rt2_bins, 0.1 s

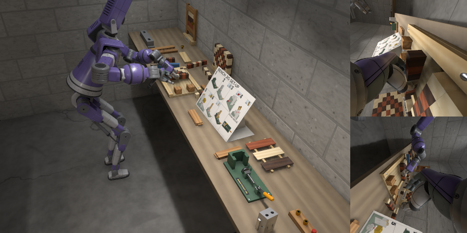R 389 -372 1025, 79 0 -62, 0 100 0, 44, tips 15 17 125, 24 76 125, 6 76 125, -10 40 66. L 537 -79 880, 75 -4 -66, 3 100 -3, 21, tips 14 -27 124, 23 -63 125, 6 -64 126, -10 -43 56. Base. Camera -136 -1948 1966, 27 76 -59, 94 -33 0

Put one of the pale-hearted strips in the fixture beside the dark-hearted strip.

0 128 128 128 128 128 128 138 128 128 128 128 128 128 128 128 128 128 128 128 128 128 126 128 127 128 237 128 128 128 128 128 128 128 128 128 128 128 128 128 128 128
